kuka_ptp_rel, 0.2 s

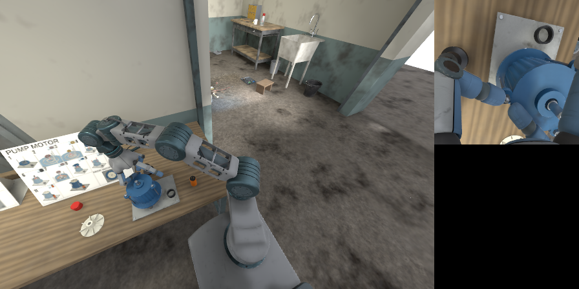R joints 21 -74 53 46 -14 92 -78, 479 329 135, -11 -16 -98, -83 56 0, 12, tips 0 -15 127, 124 0 138, 0 16 128, -124 0 138. Torso joints 582. Base. Camera 14 133 733, 62 -27 -74, -39 -92 0

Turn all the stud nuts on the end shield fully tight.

PTP_REL {A1 -0.25, A2 0.32, A3 0.58, A4 -0.63, A5 -0.08, A6 0.14, A7 0.01}
GRIP(12.6)
